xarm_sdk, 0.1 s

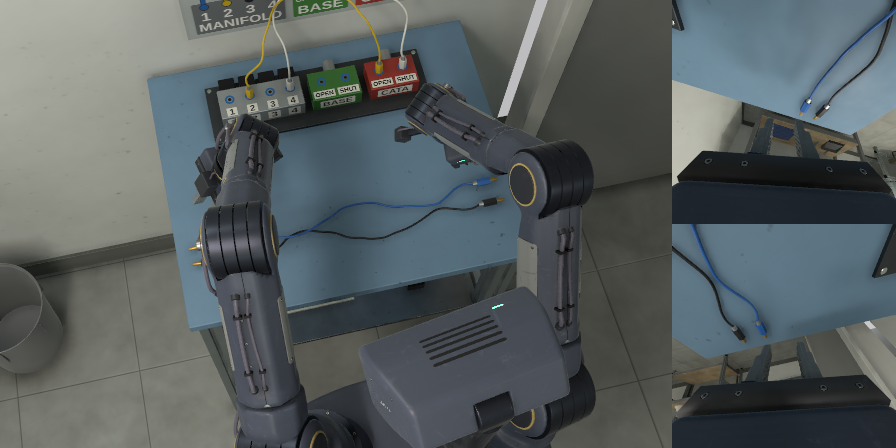R 553 -251 82, 5 -48 -87, 99 -9 11, 36. L 538 260 82, -3 47 -88, -97 -24 -9, 29. Base. Camera -170 176 1543, 39 -9 -92, -21 -98 0
right.set_servo_cartesian([553.2, -250.9, 81.8, 173.0, 28.4, 81.5])
right.set_gripper_position(277)
left.set_servo_cartesian([537.9, 259.7, 82.2, -174.0, 27.8, -73.1])
left.set_gripper_position(223)
base.move(0.0, 0.0, 0.0)

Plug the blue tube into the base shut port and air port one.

right.set_servo_cartesian([528.9, -257.0, 68.2, 177.6, 37.1, 88.9])
left.set_servo_cartesian([511.8, 265.8, 67.7, -178.1, 36.5, -79.3])
base.move(0.0, 0.1, 0.0)
